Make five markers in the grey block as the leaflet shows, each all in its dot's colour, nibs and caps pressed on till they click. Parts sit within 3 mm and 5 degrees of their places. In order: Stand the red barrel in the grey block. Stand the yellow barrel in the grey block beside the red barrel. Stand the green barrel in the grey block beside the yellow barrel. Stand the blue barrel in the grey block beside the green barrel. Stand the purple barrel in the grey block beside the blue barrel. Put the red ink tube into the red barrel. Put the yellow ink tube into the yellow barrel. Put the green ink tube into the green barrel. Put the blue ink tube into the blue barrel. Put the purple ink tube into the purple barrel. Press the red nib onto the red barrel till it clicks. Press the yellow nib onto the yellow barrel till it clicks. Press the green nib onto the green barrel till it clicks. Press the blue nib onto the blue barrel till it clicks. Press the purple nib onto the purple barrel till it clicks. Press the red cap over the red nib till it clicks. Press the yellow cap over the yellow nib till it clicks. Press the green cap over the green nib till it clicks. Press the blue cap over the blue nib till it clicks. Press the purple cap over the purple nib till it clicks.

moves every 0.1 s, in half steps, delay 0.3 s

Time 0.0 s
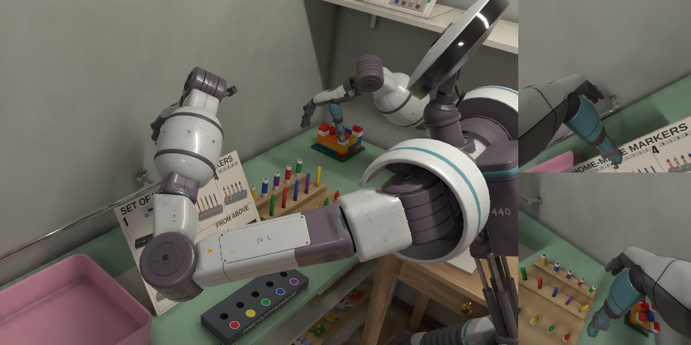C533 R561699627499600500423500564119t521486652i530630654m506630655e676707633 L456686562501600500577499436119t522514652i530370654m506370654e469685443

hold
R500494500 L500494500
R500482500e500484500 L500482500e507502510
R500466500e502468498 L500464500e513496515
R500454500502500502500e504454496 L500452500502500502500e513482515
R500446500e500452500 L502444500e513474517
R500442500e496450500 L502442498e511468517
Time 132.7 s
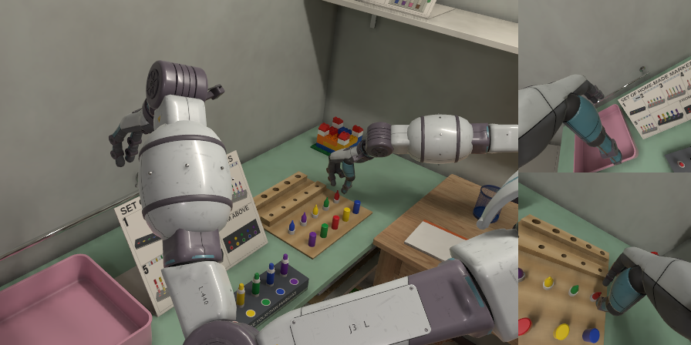C533 R578744615500600500442500582014t521534653i523583655m509554593e704665564 L453648475501600500577499436119t522514652i530370654m506370654e499657366

R500510498t500504500i501496500
R500504500t500504500i500496500
Rt500504500i500496500
Rt499504500i500496500
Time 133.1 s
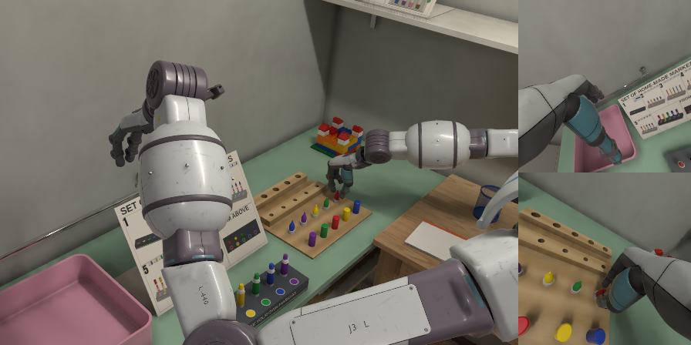C533 R578749615500600500442500582007t522539653i524579655m509554593e702667563 L453648475501600500577499436119t522514652i530370654m506370654e499657366

Rt499500500i500499500
Rt500504499i500496499m500500499
R500498500t501509497i501492497m500500496
R500490500t502512496i502489496
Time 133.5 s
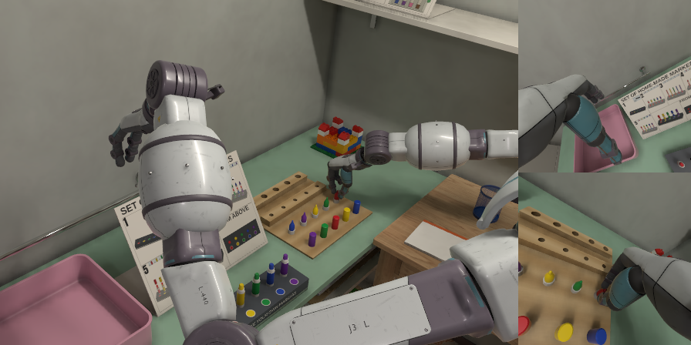C533 R578750615500600500442500582001t521542654i524574655m509554593e702668563 L453648475501600500577499436119t522514652i530370654m506370654e499657366

R500482500m500500496
R500472500t502511497i502489497m500500496
R500466500m500500496
R500466500m500500496
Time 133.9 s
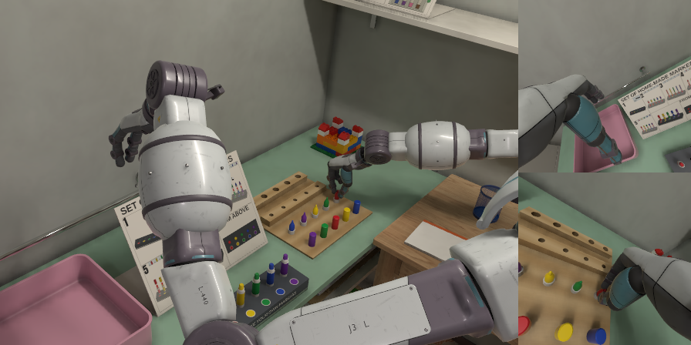C533 R578749615500600500442500582000t521544653i524573654m509554589e703667563 L453648475501600500577499436119t522514652i530370654m506370654e499657366

R500474498m500500496
R500486500
Rm500500496
hold
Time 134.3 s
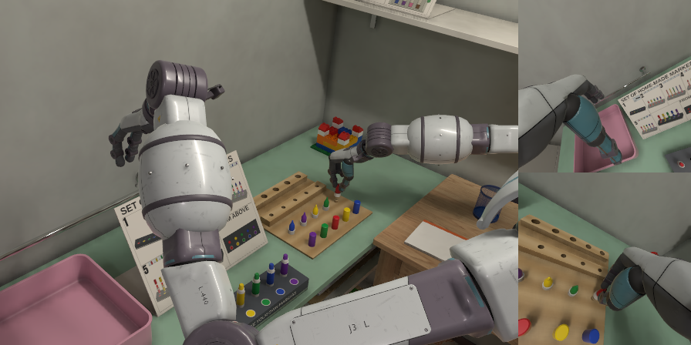C533 R578742615500600500442500582000t521544653i524573655m509554585e704665564 L453648475501600500577499436119t522514652i530370654m506370654e499657366

hold
R496486496m500502499
R491470485e502486506
R478458465e496488508
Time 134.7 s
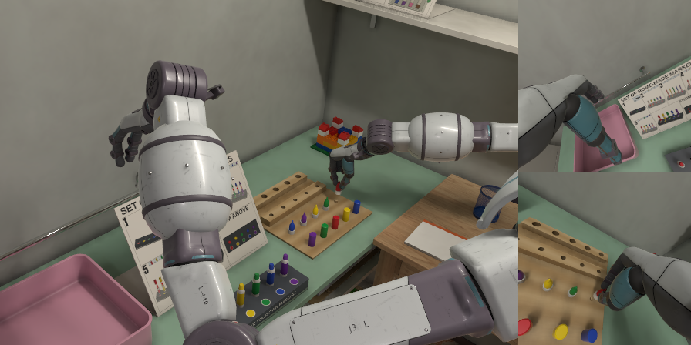C533 R578741615500600500442500582000t521544653i524573655m509554580e704664564 L453648475501600500577499436119t522514652i530370654m506370654e499657366

R465458444e486500505
R453464425500498500500e476510500
R445464416500496500500
R444470410500494500500
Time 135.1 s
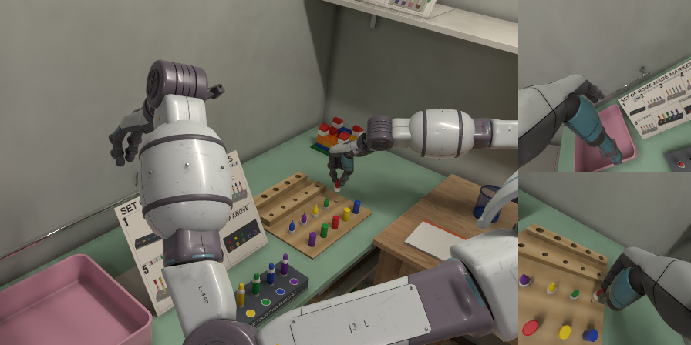C533 R576735612500600500442500582000t521544653i524573655m509556579e704662565 L453648475501600500577499436119t522514652i530370654m506370654e499657366

R446482408498494500500
R444482408498492500500e452524497
R444480410500490500500e448520497
R444484410500490500500e446524495
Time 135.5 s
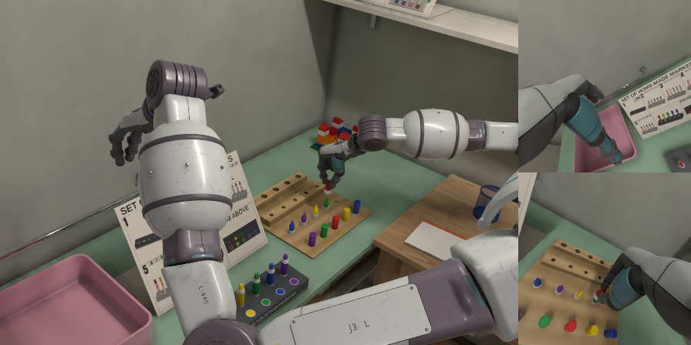C533 R565727594500600501440499580000t521544653i524573655m509556579e698665565 L453648475501600500577499436119t522514652i530370654m506370654e499657366

R444486408500490500500e442526490
R444488408500488500500e439526488
R442486410500488500500t503511497e437524486
R444490408500488500500e435524484
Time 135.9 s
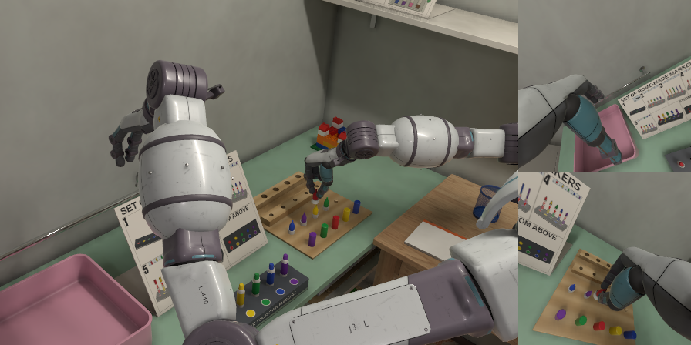C533 R553723574499600500435499576000t521544653i524573655m509556579e687671564 L453648475501600500577499436119t522514652i530370654m506370654e498657366

R444490408500488500500e433524482
R444490408500488500500e431522480
R444492408500488500500e429520477
R444492408500488500500e427520475
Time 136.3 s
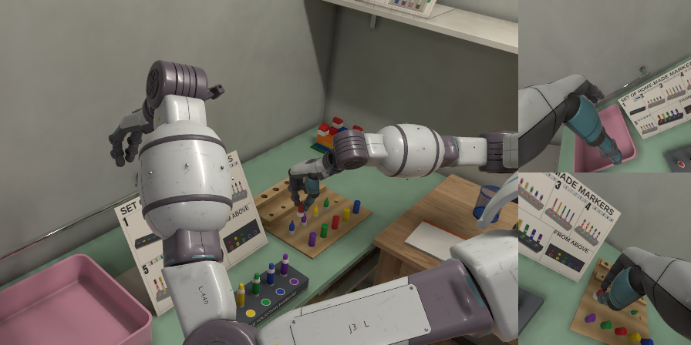C533 R540721554499600501429499570000t522544653i524573655m509556579e673676561 L453648475501600500577499436119t522514652i530370654m506370654e499657366

R444492408500488500500e428518471
R444490408500488502500e426516469
R444490408500490502500e424514465
R444494408500492500500e422514461
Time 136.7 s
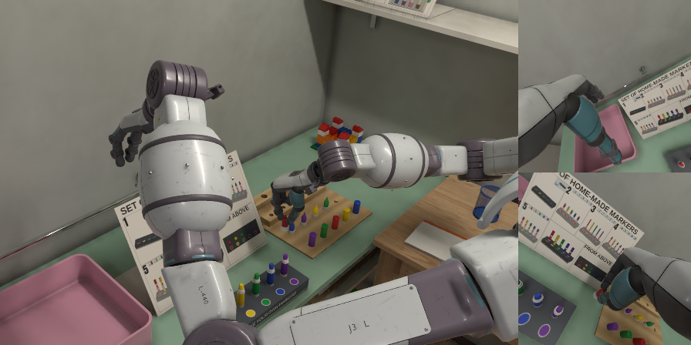C533 R528719534500600501423499563000t522544653i524573655m509556579e657681556 L453648475501600500577499436119t522514652i530370654m506370654e499657366

R442492408500492500500e421510457
R444492408500494502500e423510455
R446494408500494502500e423510451
R444494410e421508445
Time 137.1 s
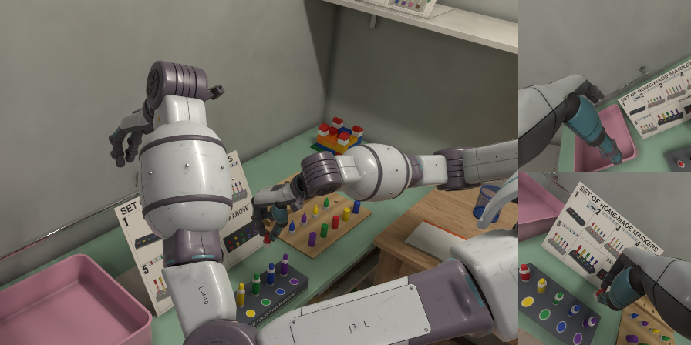C533 R515717514499600501418498557000t522544653i524573655m509556579e641684549 L453648475501600499577499436119t522514652i530370654m506370654e499657366

R444492408e422502441
R447498413e430502441
R453500425
R467506446500500500500
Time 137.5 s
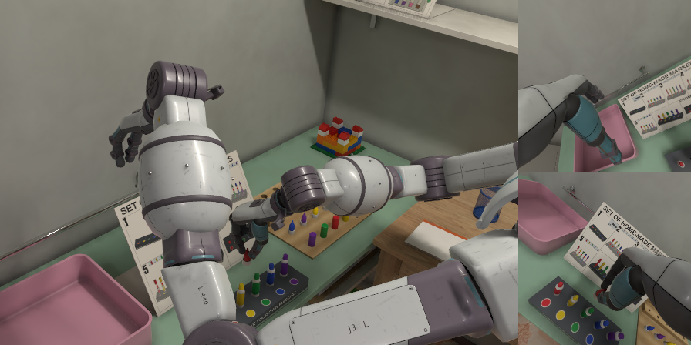C533 R503715494499600501416498554000t522544653i524573655m509556579e623686538 L453648475501600500577499436119t522514652i530370654m506370654e498657366

R480508467
R491506485
hold
hold
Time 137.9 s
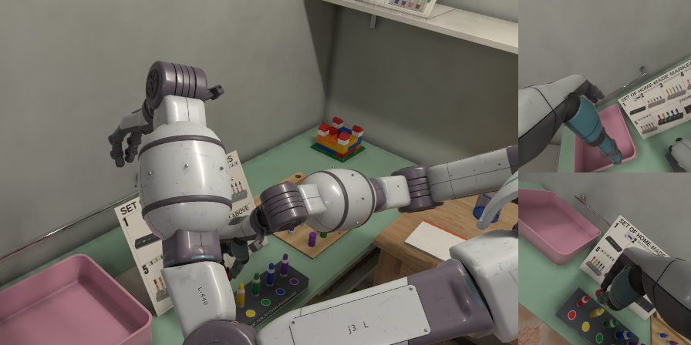C533 R493716477499600502416498554000t522544653i524573655m509556579e610687526 L453648474501600500577499436119t522514652i530370654m506370654e499657366

hold
R500510500
R500520500
R502530500
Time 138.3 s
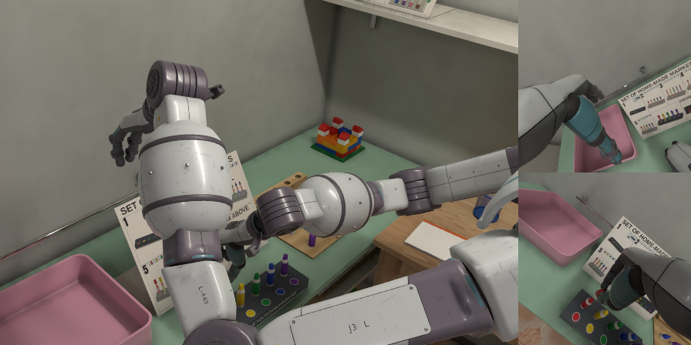C533 R492717476499600502416498554000t522544653i524573655m509556579e609687525 L453648475501600500577499436119t522514652i530370654m506370654e499657366

R502532500502500500500
R502530500e504504500
R500524500500500500500
R500522500
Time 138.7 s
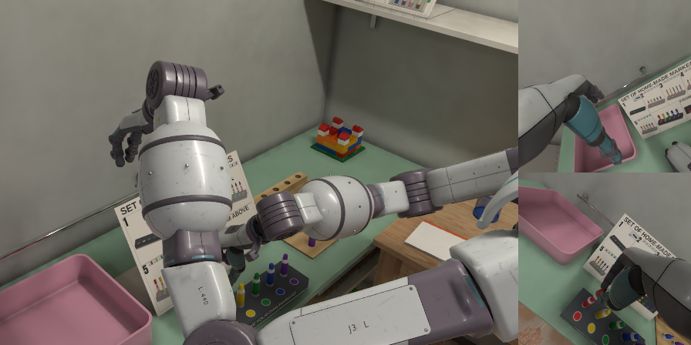C533 R492720476499600501416498554000t522544653i524573655m509556579e610689524 L453648475501600500577499436119t522514652i530370654m506370654e499657366

R500522500
R500520500
R500516500
R500510500
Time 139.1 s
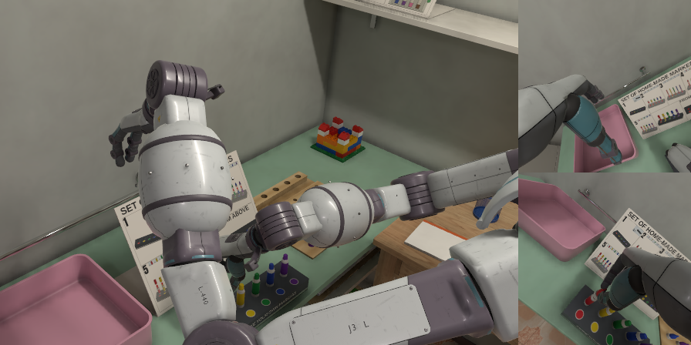C533 R492726476499600502416498554000t522544653i524573655m509556579e611690524 L453648475501600500577499436119t522514652i530370654m506370654e499657366

R500504500
Rt504511497
hold
hold
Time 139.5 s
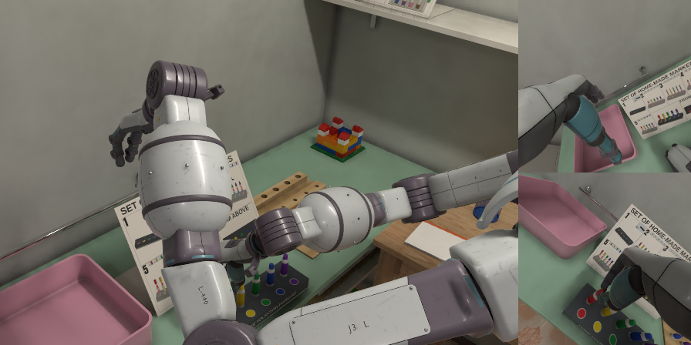C533 R492730476499600502416498554000t522544653i524573655m509556579e612691523 L453648475501600500577499436119t522514652i530370654m506370654e499657366

R500502500
R500504500
R500508500
R500514500
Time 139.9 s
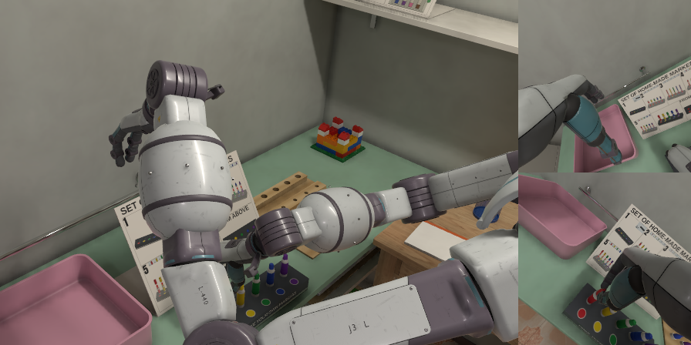C533 R492730476499600502416498554000t523544653i524573655m509556579e612691523 L453648475501600500577499436119t522514652i530370654m506370654e499657366

R500520500
R502524500
R502528500
R500528502t499511497
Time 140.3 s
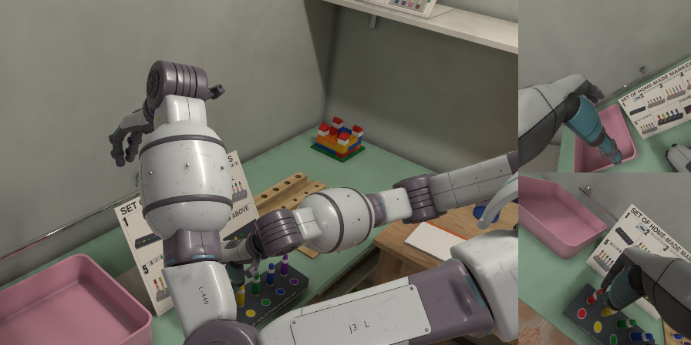C533 R492730476499600502416498554000t523544653i524573655m509556579e612691523 L453648475501600500577499436119t522514652i530370654m506370654e499657366

hold
hold
hold
hold
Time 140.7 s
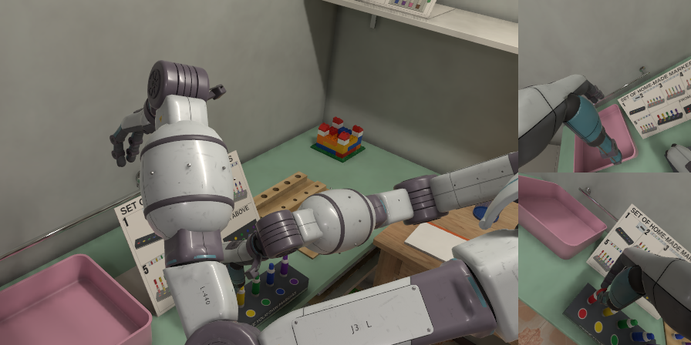C533 R492730476498600502416497554000t523544653i524573655m509556579e613692522 L453648475501600500577499436119t522514652i530370654m506370654e499657366

R502518502
R502508502
R500500502
R498496502e496490506
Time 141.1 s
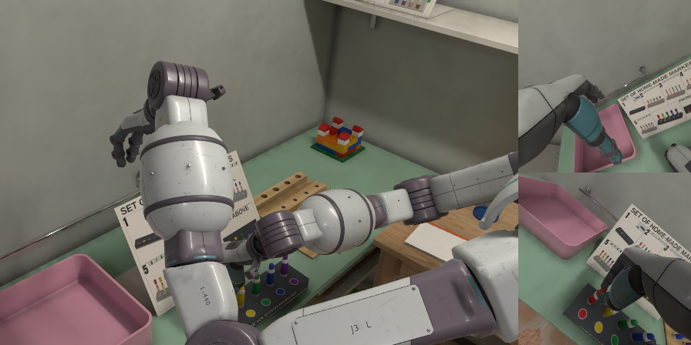C533 R491730475498600502416497554000t522544653i524573655m509556579e613692522 L453648475501600500577499436119t522514652i530370654m506370654e499657366

R498492500
R500488500
hold
hold
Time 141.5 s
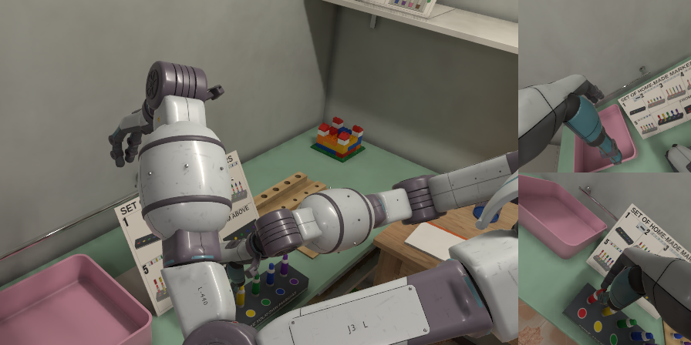C533 R492730476499600502416498554000t521544653i524573655m509556579e612691523 L453648475501600500577499436119t522514652i530370654m506370654e498657366

R500500500
hold
R500502500
R500510500
R502516500
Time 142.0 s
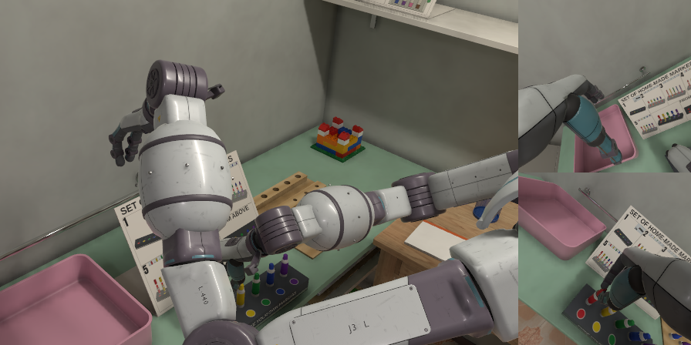C533 R492728476499600502416498554000t521544653i524573655m509556579e612690523 L453648475501600500577499436119t522514652i530370654m506370654e499657366

R502514500
R500506500
hold
Rt502511497
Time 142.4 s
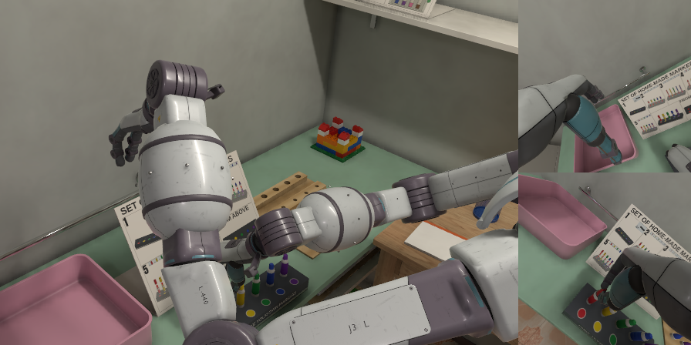C533 R492730476499600502416498554000t521544653i524573655m509556579e612691523 L453648475501600500577499436119t522514652i530370654m506370654e499657366

Rt502508498i501492498
R500504500t500503499i500497499
R500506500t500499500i500501500
hold
R500504500t500499500i500501500
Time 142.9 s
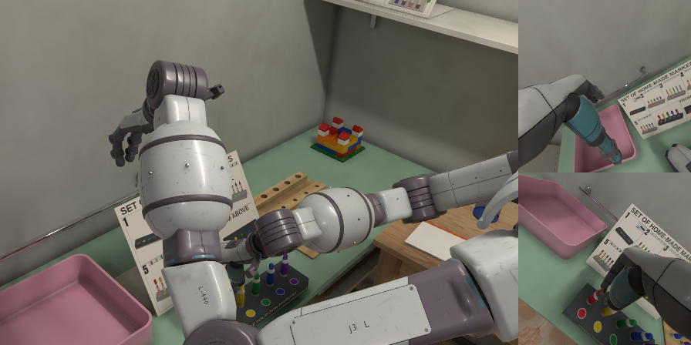C533 R492730476499600502416498554000t521544653i524573655m509556579e612691523 L453648475501600500577499436119t522514652i530370654m506370654e499657366

R500502500t500499500i500501500
R500498500t501497500i500503500
R500486500t501492500i499507500m500499503
R502472504t501489500i499510500m500500507
R509462517t500490500i498509500m500500507
R518462533i499505500m499500507
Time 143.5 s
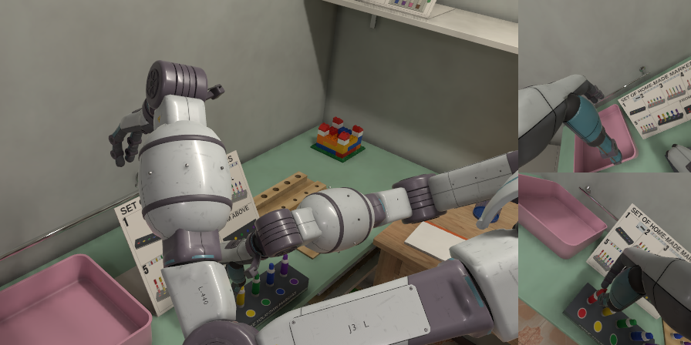C533 R492730476499600502416498554005t521541653i524577655m509556579e612691523 L453648475501600500577499436119t522514652i530370654m506370654e499657366

R534478562500502500500t500498500m499499506e537488548
R547496585500504500500m500500503e558492560
R554508596498506498500m500500503e570496559
R554510596498508498500e571496553
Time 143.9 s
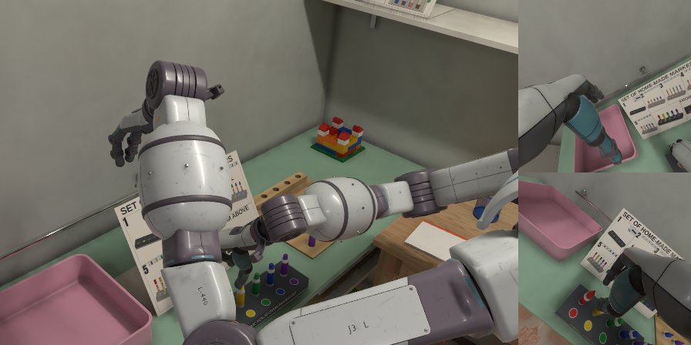C533 R495722481499600502416498554021t521530653i523587655m509555588e614689526 L453648475501600500577499436119t522514652i530370654m506370654e499657366

R552510595500510500500e571496549
R552512593500512500500m500499502e571496543
R552512593500512498500e570494538
R552510593500514498500e568490536
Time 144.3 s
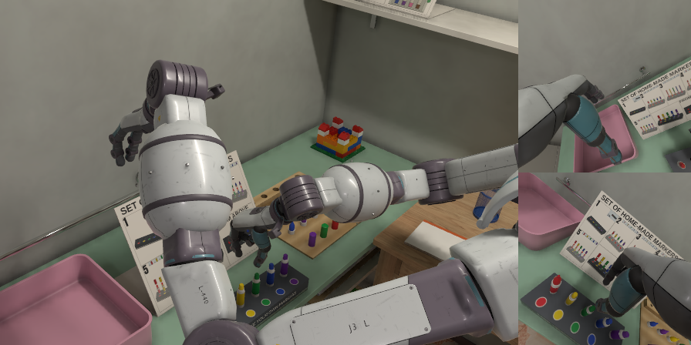C533 R506723502499600502419498558021t521530653i523587655m508555591e628688539 L453648475501600500577499436119t522514652i530370654m506370654e499657366

R554514594498514498500e568490534
R554516594500514500500e568490532
R552512595500514500500e566486530
R552512593500514500500e564486526
